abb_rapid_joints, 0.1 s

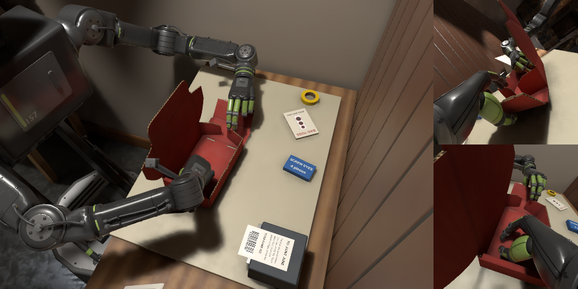R joints 69 3 -73 58 107 -76 -39, 437 105 35, -40 0 -92, -6 100 3, 22, tips 15 35 124, 24 61 125, 8 83 130, -10 40 66, -22 39 59. L joints 12 50 1 80 125 -76 -81, 459 324 56, 27 -60 -75, -31 69 -66, 66, tips 13 -9 124, 24 -88 125, 7 -90 125, -10 -41 66, -21 -41 61. Torso joints 356. Base. Camera 809 -257 895, -34 47 -81, 84 54 -3
T_ROB_R: MoveAbsJ [69.2,3.4,-73.4,58.4,106.7,-76.3,-38.7], vmax, fine, tool0;
T_ROB_R: g_MoveTo 22.0;
T_ROB_R: Set_thumb [15.2,34.9,124.0];
T_ROB_R: Set_index [23.6,60.7,124.9];
T_ROB_R: Set_middle [8.0,83.1,129.5];
T_ROB_R: Set_ring [-10.0,40.2,65.8];
T_ROB_R: Set_little [-21.7,39.4,59.4];
T_ROB_L: MoveAbsJ [11.7,49.8,0.8,80.2,124.7,-75.7,-80.7], vmax, fine, tool0;
T_ROB_L: g_MoveTo 65.8;
T_ROB_L: Set_thumb [13.4,-8.5,124.3];
T_ROB_L: Set_index [23.8,-88.5,125.4];
T_ROB_L: Set_middle [7.4,-90.3,125.2];
T_ROB_L: Set_ring [-9.6,-40.6,66.2];
T_ROB_L: Set_little [-21.0,-41.0,60.8];
Set_torso [356.2];
Set_base [0.0,0.0,0.0];

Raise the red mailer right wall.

T_ROB_R: MoveAbsJ [68.7,3.6,-74.4,58.1,105.8,-76.5,-38.5], vmax, fine, tool0;
T_ROB_R: g_MoveTo 0.0;
T_ROB_R: Set_thumb [18.8,64.4,110.2];
T_ROB_R: Set_index [21.0,45.3,119.3];
T_ROB_R: Set_middle [5.7,77.9,124.5];
T_ROB_R: Set_ring [-10.0,40.2,63.3];
T_ROB_R: Set_little [-20.7,39.4,56.4];
T_ROB_L: MoveAbsJ [10.6,50.8,1.1,81.6,123.9,-73.5,-78.2], vmax, fine, tool0;
T_ROB_L: g_MoveTo 63.5;
T_ROB_L: Set_thumb [14.8,-8.7,124.7];
T_ROB_L: Set_index [23.8,-88.3,125.4];
T_ROB_L: Set_middle [5.9,-87.3,125.4];
T_ROB_L: Set_ring [-9.8,-40.3,65.7];
T_ROB_L: Set_little [-20.6,-38.9,59.0];
